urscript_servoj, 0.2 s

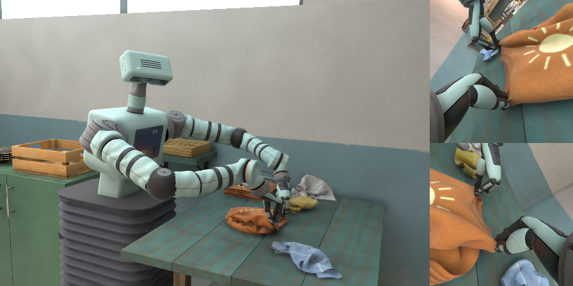R joints 74 31 -56 79 73 -71 39, 616 -10 855, 2 -3 -100, 77 63 0, 0, tips 11 38 104, 19 43 106, 3 37 104. L joints 73 53 -67 81 103 -52 -9, 612 153 831, 7 4 -100, -51 86 0, 0, tips 12 -34 106, 19 -43 106, 4 -33 103. Torso joints 200. Base. Camera 945 -1257 1324, -40 90 -16, 91 41 3
servoj([1.2872, 0.5352, -0.9729, 1.3707, 1.2770, -1.2388, 0.6892]) # right
rq_move(255) # right
set_thumb([0.011, 0.038, 0.104]) # right
set_index([0.019, 0.043, 0.106]) # right
set_middle([0.003, 0.037, 0.104]) # right
servoj([1.2755, 0.9250, -1.1733, 1.4077, 1.7983, -0.9031, -0.1587]) # left
rq_move(255) # left
set_thumb([0.012, -0.034, 0.106]) # left
set_index([0.019, -0.043, 0.106]) # left
set_middle([0.004, -0.033, 0.103]) # left
set_torso([0.200])
set_base([0.000, 0.000, 0.0000])

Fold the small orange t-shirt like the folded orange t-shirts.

servoj([1.2912, 0.5530, -0.9641, 1.4067, 1.2915, -1.2767, 0.7675]) # right
set_thumb([0.018, 0.074, 0.079]) # right
set_index([0.014, 0.016, 0.089]) # right
set_middle([0.005, 0.025, 0.096]) # right
servoj([1.3141, 0.9756, -1.1963, 1.4901, 1.7292, -0.9011, 0.0507]) # left
set_thumb([0.018, -0.077, 0.079]) # left
set_index([0.013, -0.013, 0.088]) # left
set_middle([0.005, -0.025, 0.097]) # left
set_base([0.000, 0.000, -0.0001])
